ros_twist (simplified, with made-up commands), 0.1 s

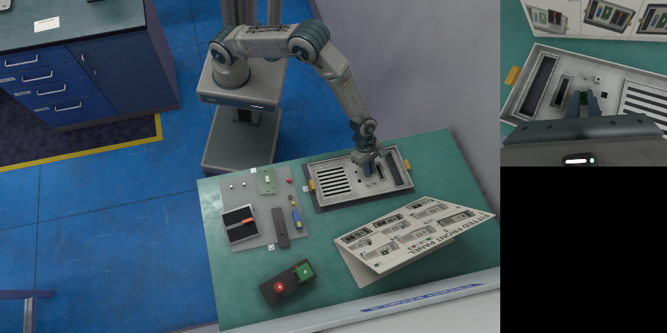R 374 609 42, 40 39 -83, 70 -71 0, 12. Base. Camera 878 271 1176, -36 -10 -93, -19 98 -3

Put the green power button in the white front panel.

twist: {linear: {x: 0.000, y: 0.001, z: -0.021}, angular: {x: 0.00, y: 0.00, z: 0.00}}
gripper: {position: 0.007}
cmd_vel: {linear: {x: 0.000, y: 0.000}, angular: {z: 0.00}}
